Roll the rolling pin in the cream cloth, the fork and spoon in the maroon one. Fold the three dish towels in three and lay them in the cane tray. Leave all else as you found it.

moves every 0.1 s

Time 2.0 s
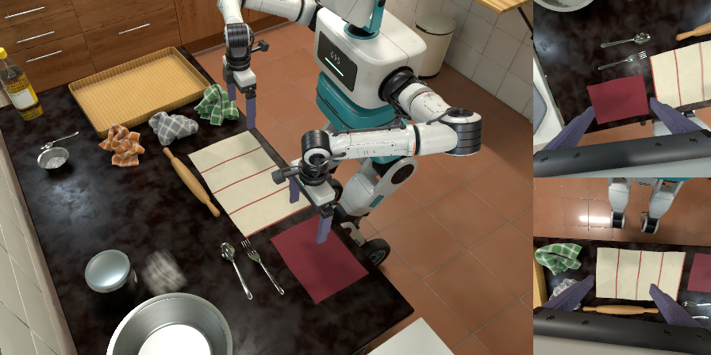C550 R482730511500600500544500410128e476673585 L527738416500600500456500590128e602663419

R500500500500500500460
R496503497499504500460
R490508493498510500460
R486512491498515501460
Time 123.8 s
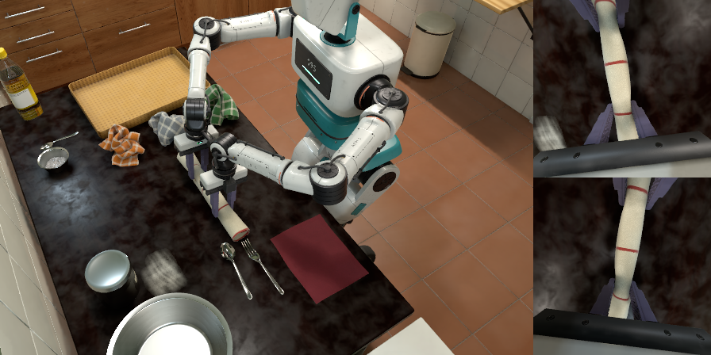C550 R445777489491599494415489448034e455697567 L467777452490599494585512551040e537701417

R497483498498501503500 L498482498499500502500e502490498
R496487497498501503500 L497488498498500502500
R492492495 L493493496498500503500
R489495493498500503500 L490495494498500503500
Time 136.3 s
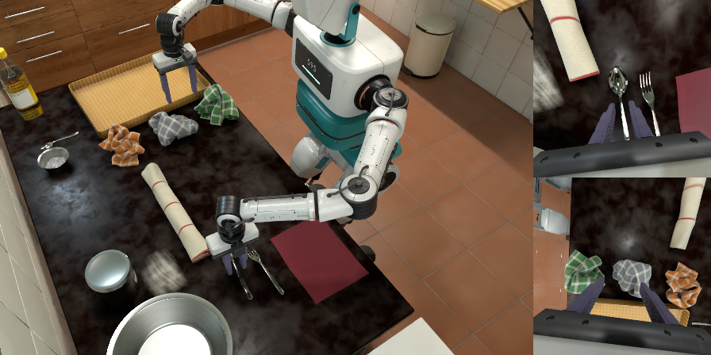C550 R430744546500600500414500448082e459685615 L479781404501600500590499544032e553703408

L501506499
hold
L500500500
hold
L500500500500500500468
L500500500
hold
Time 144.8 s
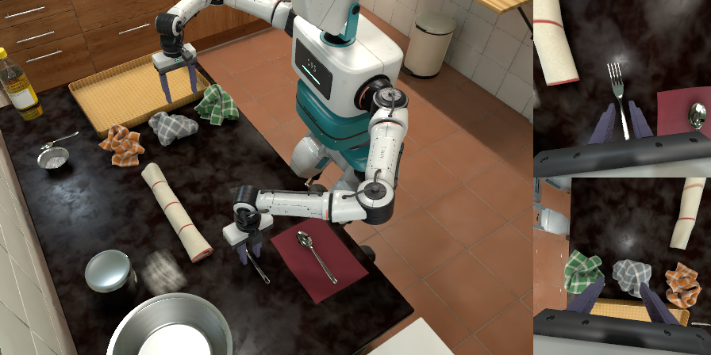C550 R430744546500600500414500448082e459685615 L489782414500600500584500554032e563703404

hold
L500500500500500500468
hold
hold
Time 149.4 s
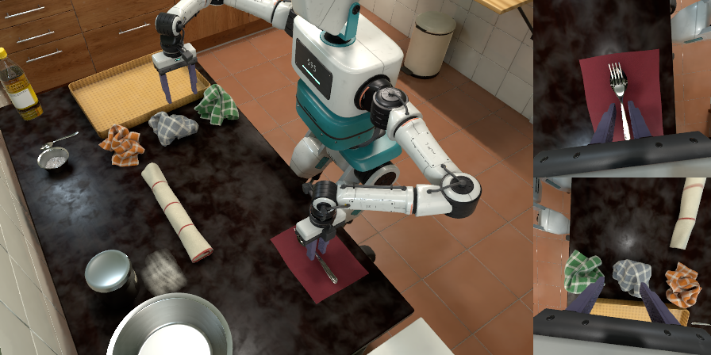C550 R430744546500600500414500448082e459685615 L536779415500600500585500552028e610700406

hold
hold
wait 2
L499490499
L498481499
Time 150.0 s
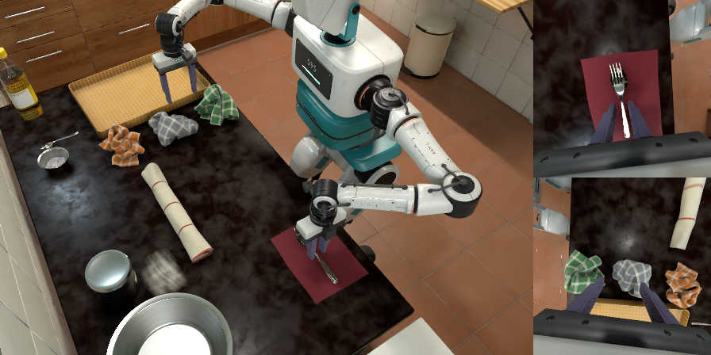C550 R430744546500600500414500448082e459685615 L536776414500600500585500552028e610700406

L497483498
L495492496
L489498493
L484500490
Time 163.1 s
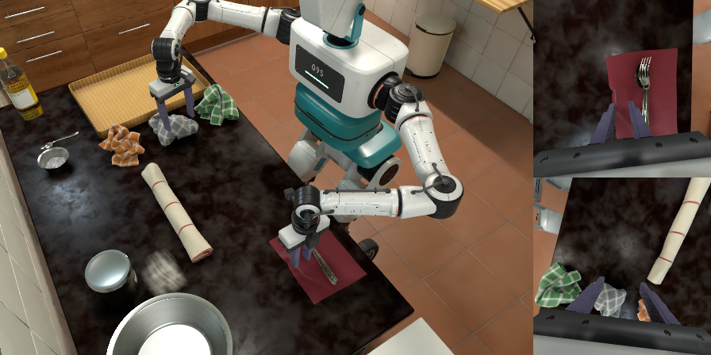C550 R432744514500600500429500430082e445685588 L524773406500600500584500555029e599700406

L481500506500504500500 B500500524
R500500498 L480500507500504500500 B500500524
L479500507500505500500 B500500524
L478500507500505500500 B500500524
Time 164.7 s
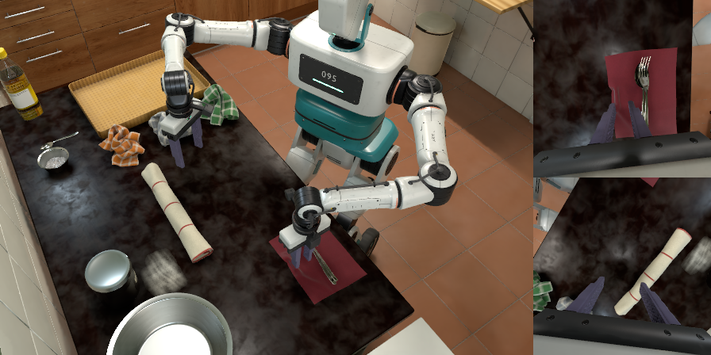C550 R444744478500600500451500413082e436685553 L525773406500600500583500555029e599701416

R499500502500501500500 L482500506500504500500 B500500516
R499500502 L483500505499503500500 B500500515
R499500502 L485500504499503500500 B500500514
R499500502 L487500505500503500500 B500500513
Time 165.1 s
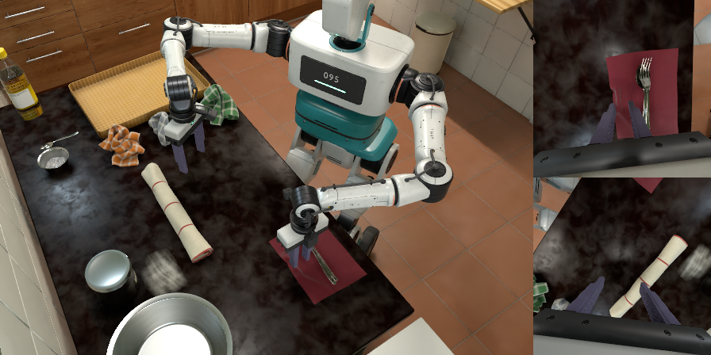C550 R447744473500600500454500411082e435685547 L523773406501600500584500554029e597701418

R499500502 L488500504500503500500e488497502 B500500512
R499500503500501500500 L488500504500503501500 B500500510
R498500503 L489499503500502501500 B500500508
R498500503 L491500504500502500500 B500500507
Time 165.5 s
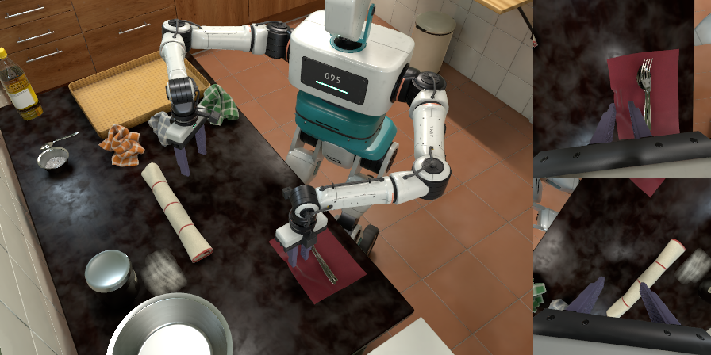C550 R448744471500600500456500410082e435685544 L523773406500600500584500554029e596700420

R498500503500501500500 L492500503 B500500505
R498500503 L493500502500501500500 B500500504
R498500503 L495500502500501500500
R498500503500501500500 L496500501500501500500
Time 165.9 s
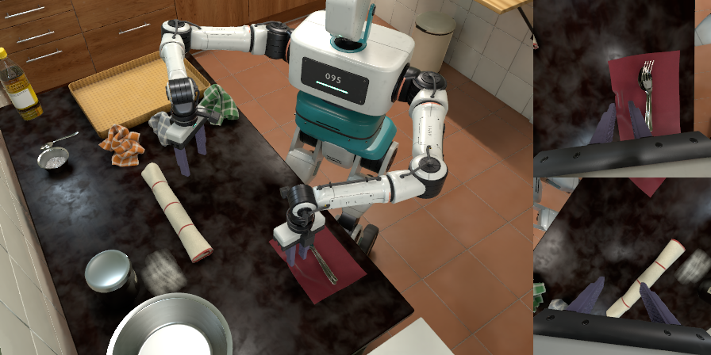C550 R448744471500600500456500410082e435685544 L521773407500600500585500553029e595701421

R498500503 L497500501500501500500
R499500502 L497500501
hold
L500500500
hold
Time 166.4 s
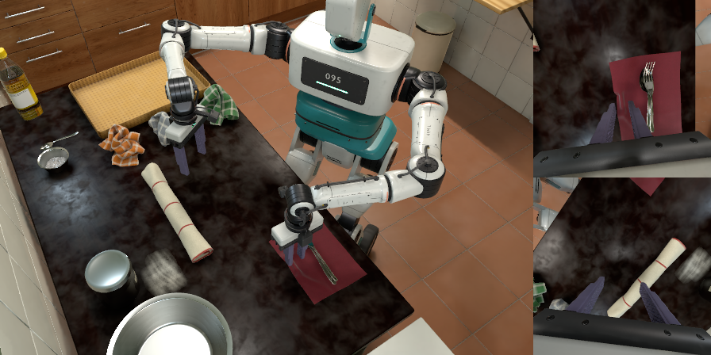C550 R448744472500600500455500411082e434686545 L520773407500600500585500552029e594701421

hold
R518501487500504500460 L500499499500500500496
R535502475500507500460 L501498498
R541504470500508500460 L502498496
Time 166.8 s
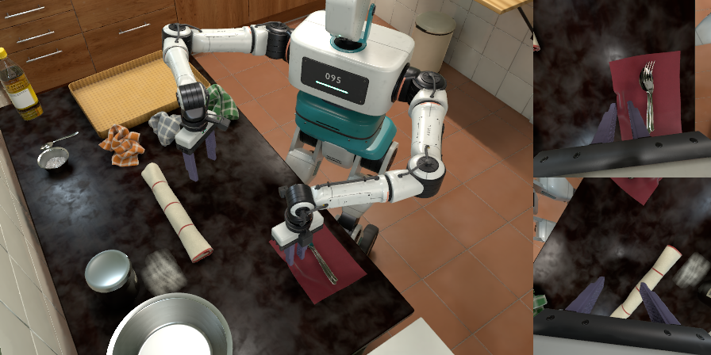C550 R457745465500600501449501414071e436685538 L521773407500600500585500552025e594701421

R539506471500509500500 L503498494
R537509473499509500465 L503498493
R536510474499508500500 L505499492
R534512475499508500500e517499470 L505499491
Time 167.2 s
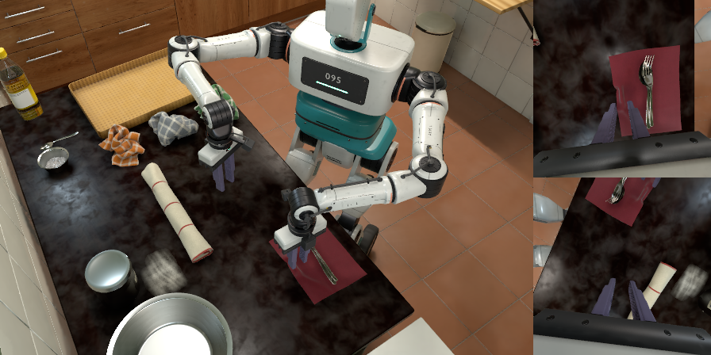C550 R473749453500600500438500421026e442685523 L522772403500600500585500552025e595700421

R533513475500509500500 L506499490
R531514476500509500500 L506499489
R530516477499508500500 L506500487
R529518478499508500500 L507500486
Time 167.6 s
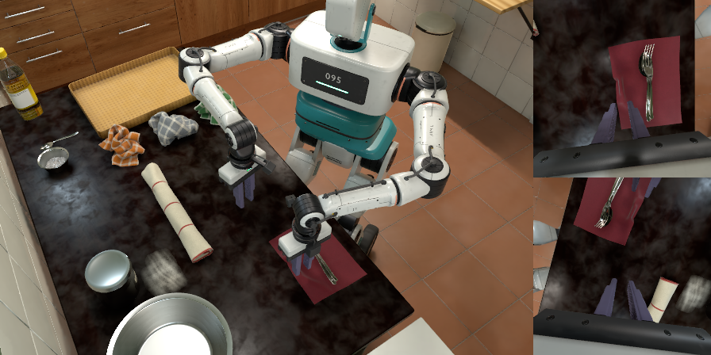C550 R487755442500600501428500430026e451686510 L525772398500600500585500552025e596700421

R528518479499509500500 L508500486
R527519479499509499500 L508500486
R525519480499508500500 L507501486
R524523481499507500500 L508504484
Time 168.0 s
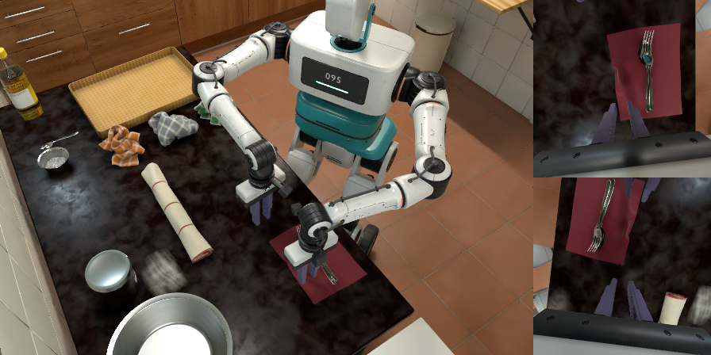C550 R499764433500600500420500440026e461691499 L528772392500600500585500552025e597701420

R523526482499507500500 L510508482
R521532483500506500500 L512513480
R518533485500505500500 L512516479
R511522491499503500500 L508511486
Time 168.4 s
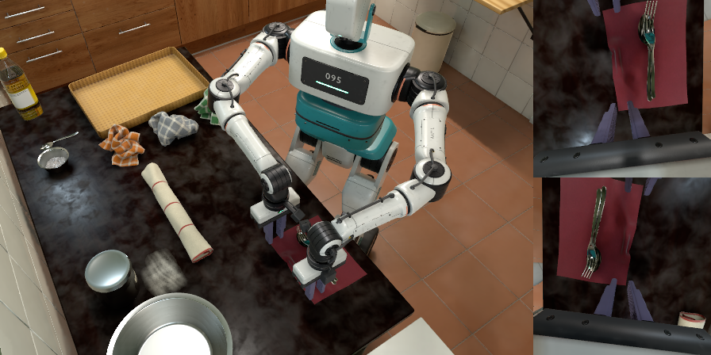C550 R507777426500600501415500448026e472698492 L533778383500600500585500552025e598704421

hold
hold
hold
R500503500 L501504500500501500500
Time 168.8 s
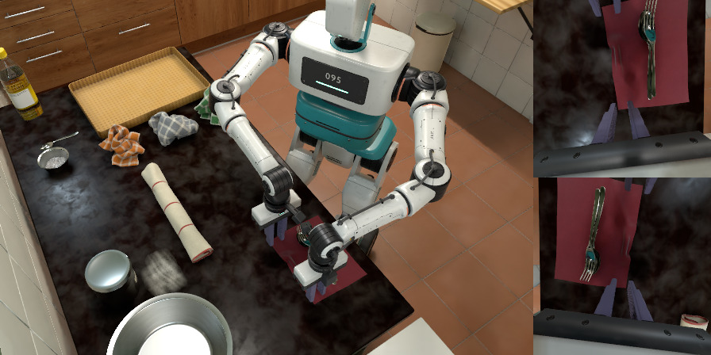C550 R507778426500600500415500448026e472699491 L533778383500600500585500552025e598704421

R501506501 L501507501
R501507501500501499500 L501508501
R501507501 L501508500
R501507501 L501508500
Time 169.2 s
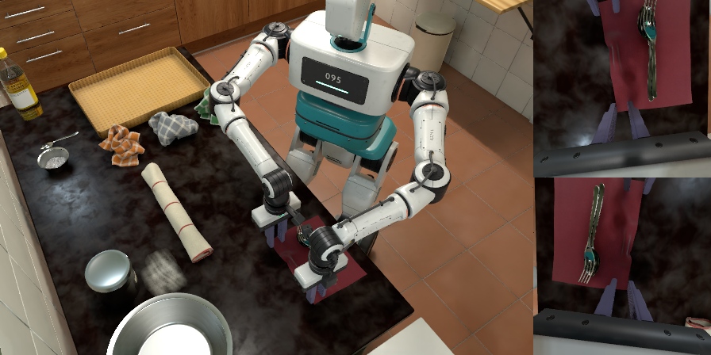C550 R508781426500600500414500449026e472701491 L534781383500600500586500552025e598706421

R501507501 L501507501500500501500
hold
L500501500
R500500500
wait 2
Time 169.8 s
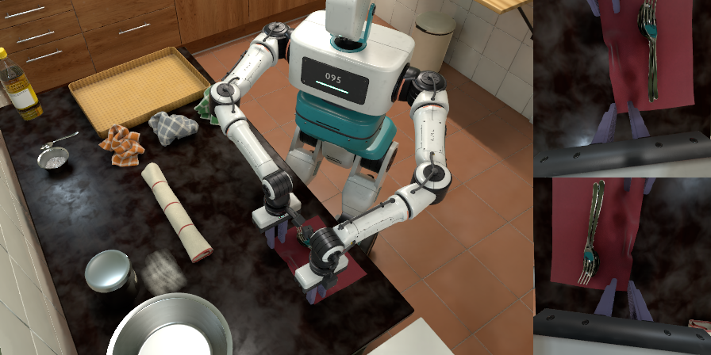C550 R508783426500600500414500448026e472702491 L534783383499600500586501552025e599707421

R500502500 L500502500
R500503500
R500504500 L500503500
hold
L500504500
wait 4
R500503500500500500492 L501504500500500500492
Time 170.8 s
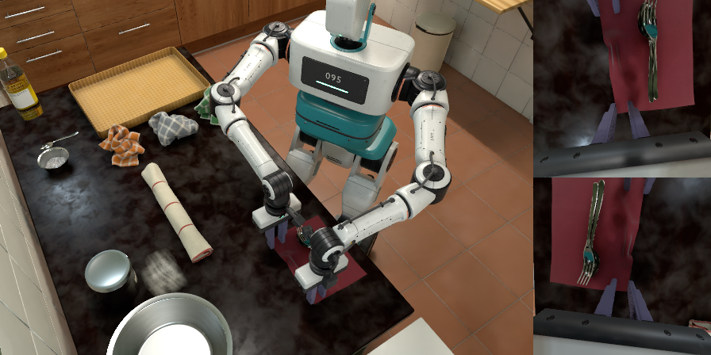C550 R508783426500600500414500449026e472702491 L534783383500600500586501552025e599707421

R501503501 L502504501
R502503502 L503504501
R503503502 L503504501501500500492
R503503502 L503504502501500500493
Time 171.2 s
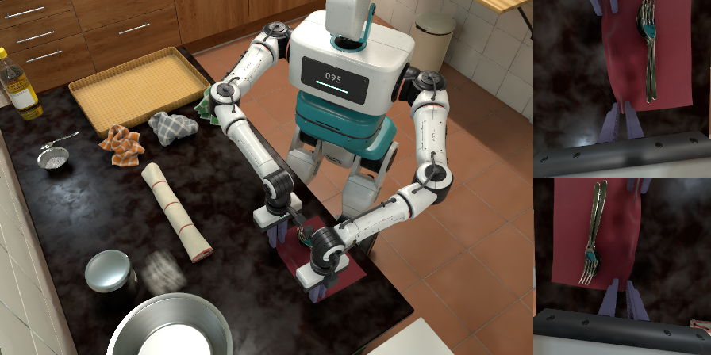C550 R509783427500600499414500449018e472702492 L534783384500600500586501552014e600707420

R503503502501500500493 L503504502500500500494
R503503502 L503504502500500500496
R503503502500500500496 L503505502501500500497
L503505502
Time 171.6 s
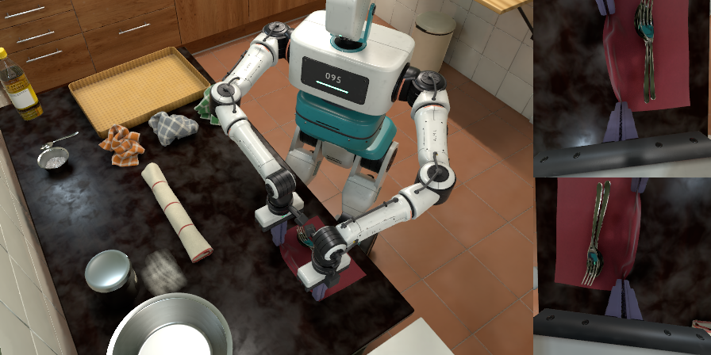C550 R510783428500600500414500449004e472702491 L535783384499600500586501552002e601707420

R501504501500500500497
hold
L502505500500500499497
hold
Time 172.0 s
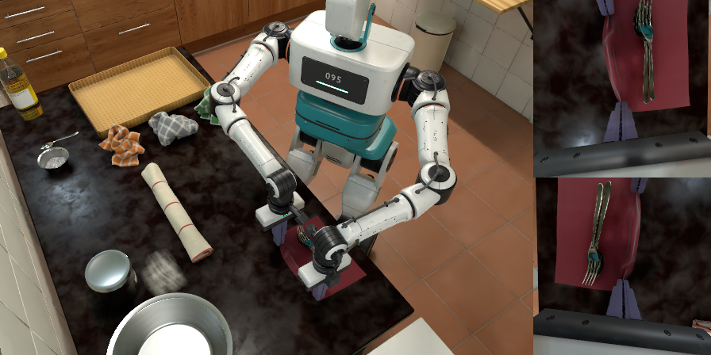C550 R510783428500600499414500449002e472702491 L536783385499600500586501552002e602707420

hold
hold
Re499511501
Re498517503
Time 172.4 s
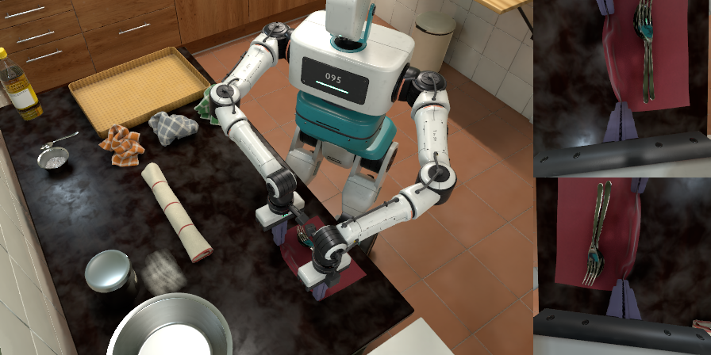C550 R510783428500600499414500449002e472703492 L536783385499600499586501552002e602707420

R500502500 L502503501
R500498501500499501500 L502498501500500501500
R501493502499499503500e500498499 L503493501499500503500
R501489502498500504500 L503489501498500503500
